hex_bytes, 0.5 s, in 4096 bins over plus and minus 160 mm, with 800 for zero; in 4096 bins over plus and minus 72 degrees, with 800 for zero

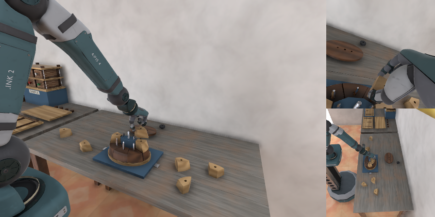R -106 359 726, -12 97 21, 75 -5 66, 21, tips 14 22 124, 15 72 125, 7 45 63. Base. Camera 514, 1 34 94, 100 -3 0

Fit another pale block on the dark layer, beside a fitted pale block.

7F67FD8997F37F37DDF00800800800800800800800800800800800800
